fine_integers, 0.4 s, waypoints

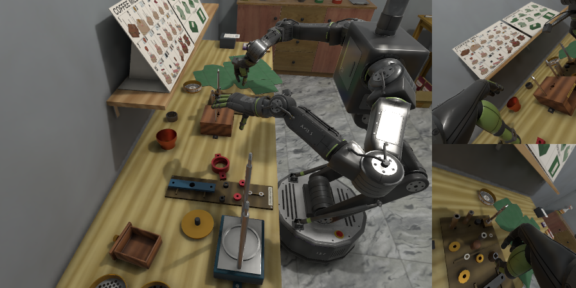R 497 -204 135, -7 -5 -100, 62 -78 0, 13, tips 16 26 123, 16 63 123, 6 44 73, -10 40 65, -21 39 59. L 513 214 223, 44 -24 -87, -76 41 -50, 96, tips 15 12 123, 21 -106 124, 4 -106 125, -13 -107 122, -28 -104 102. Base. Camera 455 977 760, 11 -74 -66, -99 -14 0
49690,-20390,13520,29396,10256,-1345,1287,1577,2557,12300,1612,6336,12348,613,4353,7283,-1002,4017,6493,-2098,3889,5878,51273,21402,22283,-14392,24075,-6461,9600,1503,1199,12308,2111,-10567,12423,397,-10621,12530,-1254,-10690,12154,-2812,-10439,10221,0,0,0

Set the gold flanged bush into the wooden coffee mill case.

49685,-19394,9928,31036,3779,-2469,2166,1501,2084,12399,1535,7185,12491,612,4347,7399,-1006,4042,6603,-2139,3891,5981,51285,21429,21859,-14425,24086,-6471,9600,1502,1196,12310,2112,-10563,12425,397,-10617,12531,-1257,-10692,12154,-2813,-10437,10222,4,4,-1
